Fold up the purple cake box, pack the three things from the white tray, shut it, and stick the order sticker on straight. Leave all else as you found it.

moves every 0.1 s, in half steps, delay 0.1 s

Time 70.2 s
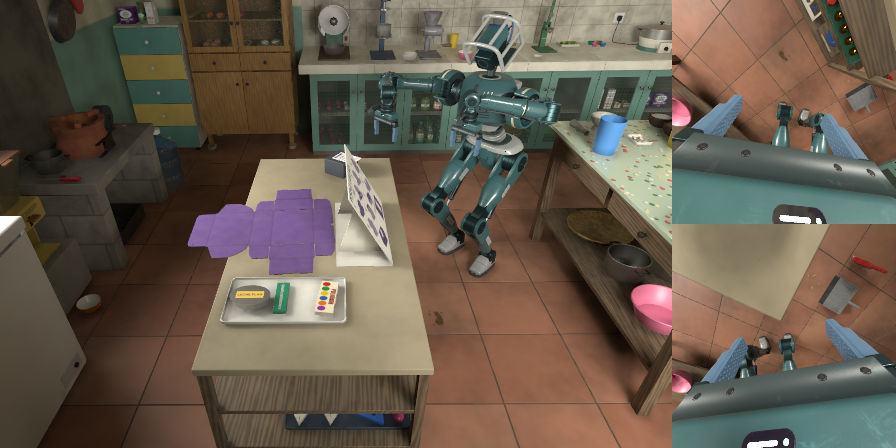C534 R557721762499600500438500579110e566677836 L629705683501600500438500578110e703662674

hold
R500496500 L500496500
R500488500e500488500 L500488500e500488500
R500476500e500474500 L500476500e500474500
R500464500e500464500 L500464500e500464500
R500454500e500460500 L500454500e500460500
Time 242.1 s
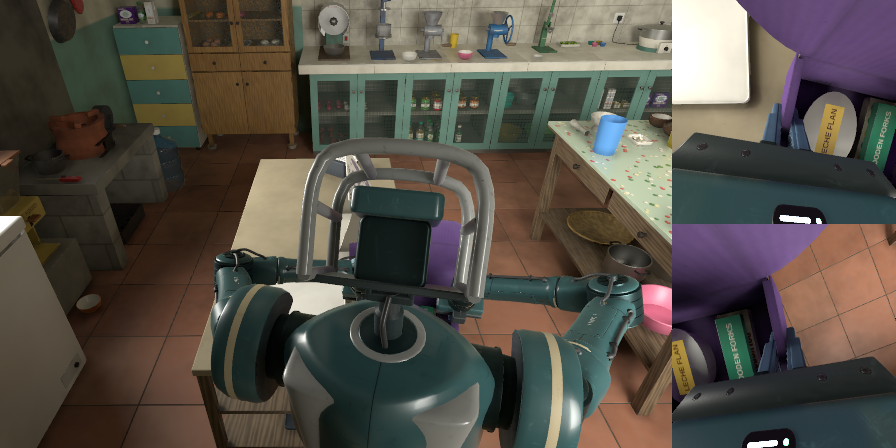C534 R573728468509591541597501478009e621651401 L515729482510591541597499477009e436667448

B503494503
B502496502
hold
B500499501
B500498503
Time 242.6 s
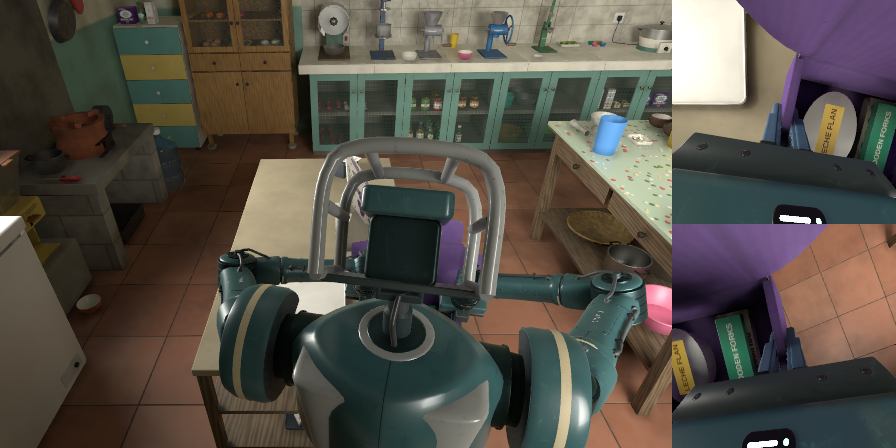C534 R575728470509591541598501479009e624651403 L517729483510591541598499478009e438667447

B500495506
B500493509
B500491512
B500489516
B500487519
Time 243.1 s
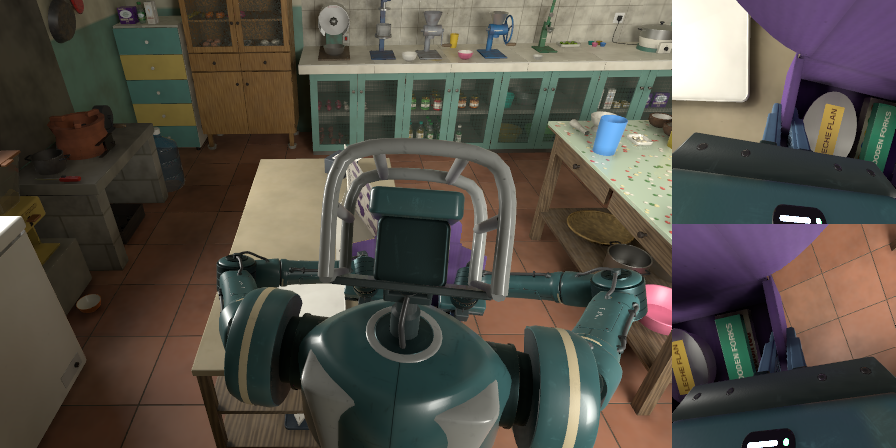C534 R574728471507591542598501482009e625651405 L516729482509591541598499481009e438667445

B499485521
B499483524
B500481527
B500479530
B500477532
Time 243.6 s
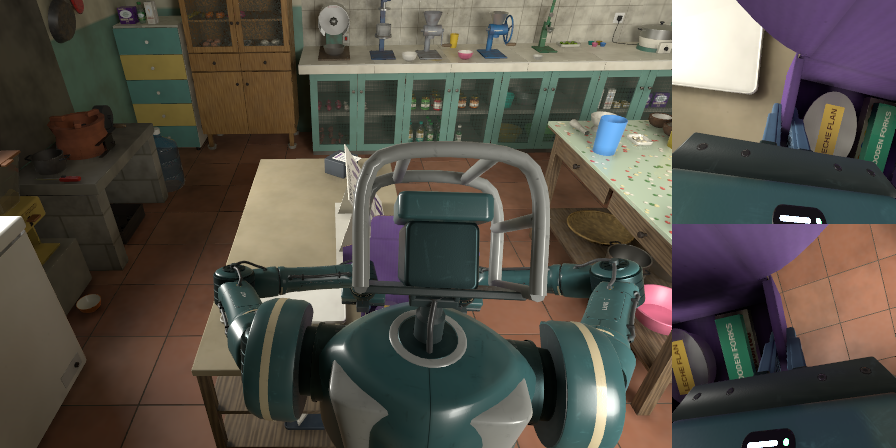C534 R572728474503591542600501491009e628650412 L512729479505591542600499491009e439667436

B500475535
B500474537
B500473539
B500471541
B500469544
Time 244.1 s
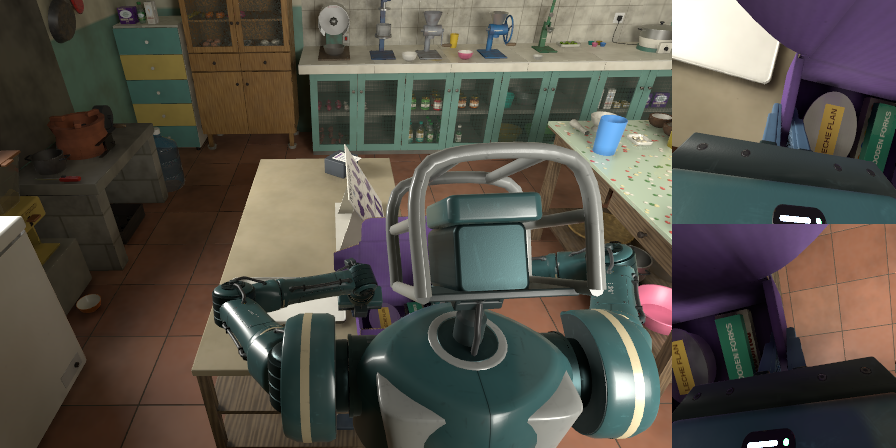C534 R568728478497591542600501505009e632651425 L508729475499591542600499505009e441667422

B500468545
B501466547
B501465549
B500464551
B500463553
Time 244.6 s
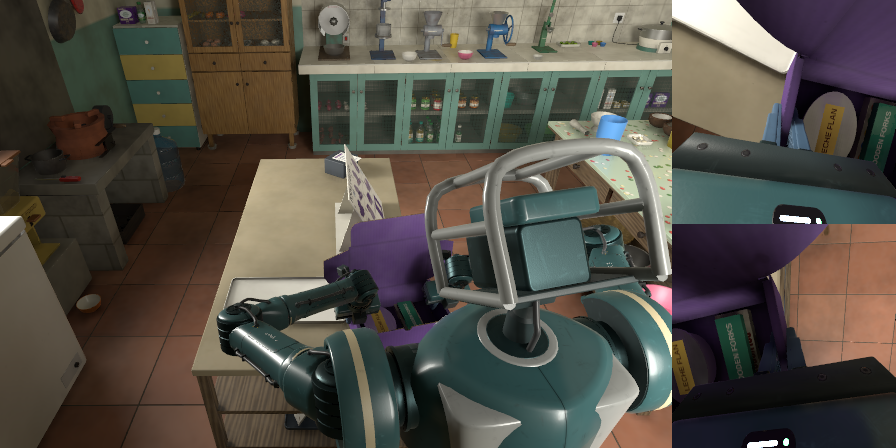C534 R562728482490591541597501523009e634650441 L504729469491591541597499523009e447667405

B501463553
B501462554
B501461555
B500461555
B500460557
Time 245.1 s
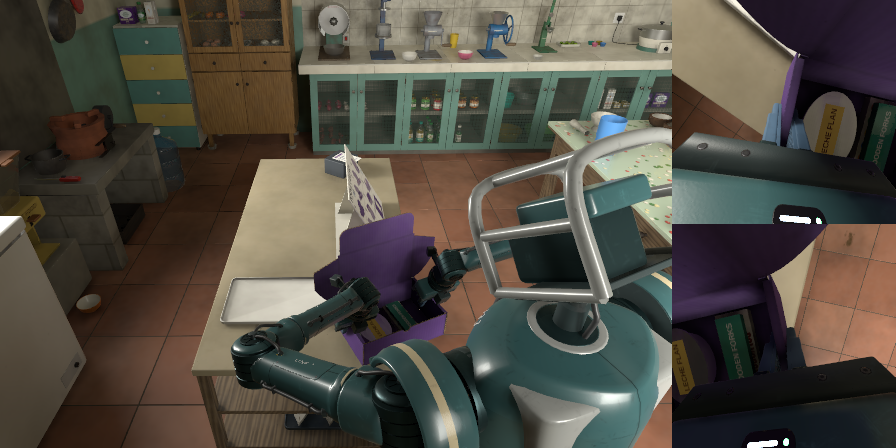C534 R555728485482591539591501541009e633651460 L500729461484591539592499540009e458667386

B501460557
B501460556
B501461556
B501461556
B501460557
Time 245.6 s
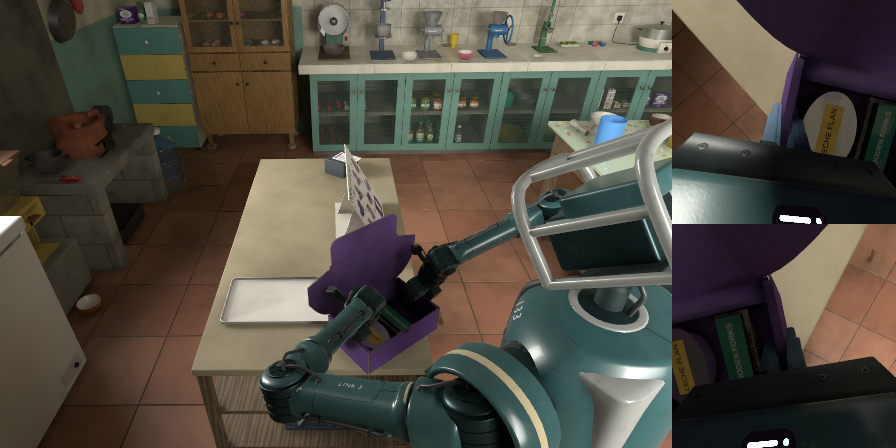C534 R545728487474591533579501561009e628651480 L498729451475591534579499561009e473667370

B500460557
B500461555
B500462554
B501462553
B501463552
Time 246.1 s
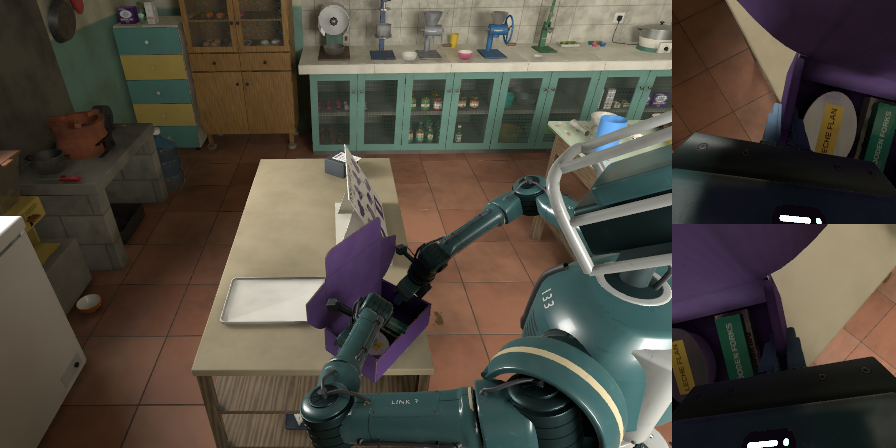C534 R536728487467591527564501577009e619650498 L498729442469591528565499576009e491667357

B501465550
B500465550
B500466548
B500467546
B500469544
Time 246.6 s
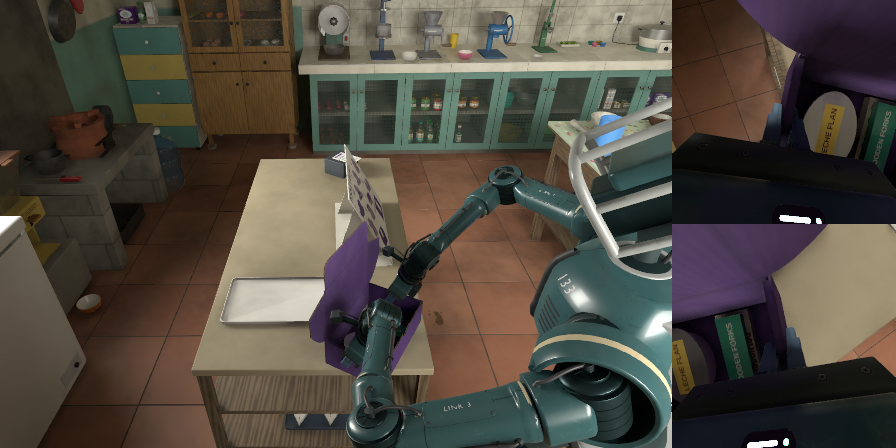C534 R529728486463591520549501587009e608651512 L499729434464591521549499587009e509667349

B500470542
B500472540
B500474538
B500475536
B500477533
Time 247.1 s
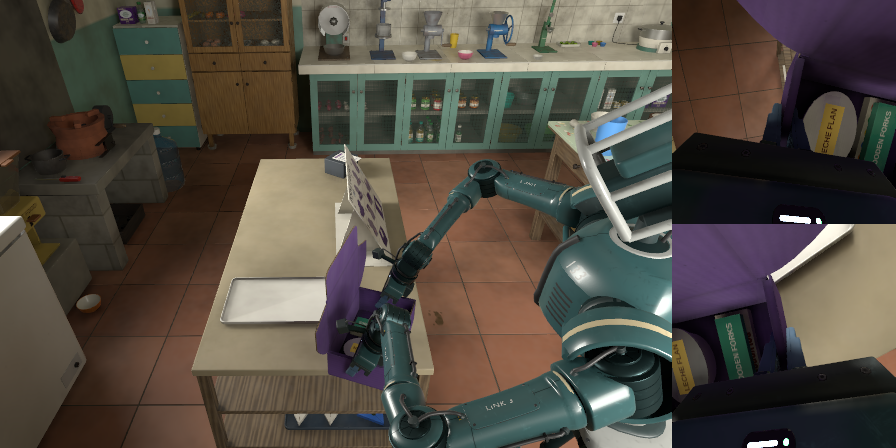C534 R523728484460591515536501593009e597650522 L502729428461591516536499593009e525667345

B500479530
B500481527
B500483524
B500484521
B500486519
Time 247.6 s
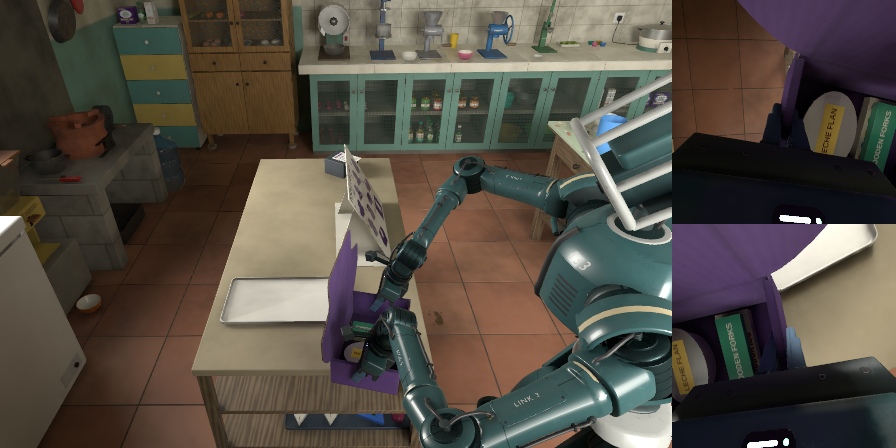C534 R519728481459591510525501597009e588651527 L504729423460591511525499597009e536667344

B499489516
B499491513
B500493510
B500496506
B500498503
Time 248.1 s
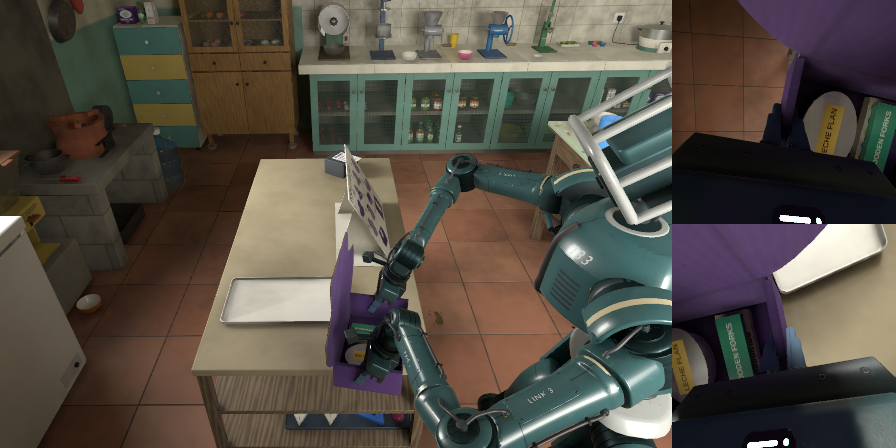C534 R517728480458591508520501598009e583651530 L505729422459591509520499598009e542667344

B500498502
B498495503
B496490505
B495485507
B493480510
